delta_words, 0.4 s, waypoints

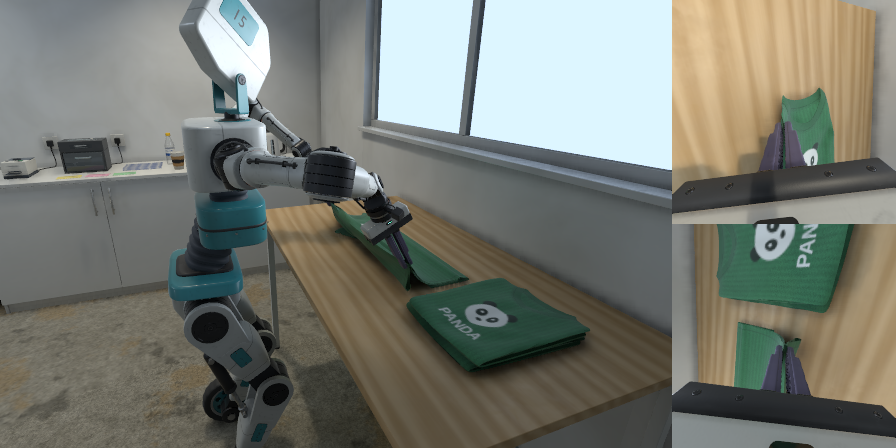R 196 464 977, 44 88 16, -83 47 -31, 8. L -25 464 1564, 44 89 16, 83 -47 31, 5. Base. Camera 1338, 0 34 94, 100 0 0

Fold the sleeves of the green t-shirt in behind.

R left 21 down 22 near 8 open 1 L left 21 down 22 near 8 tipaway 0 close 3 B500500500
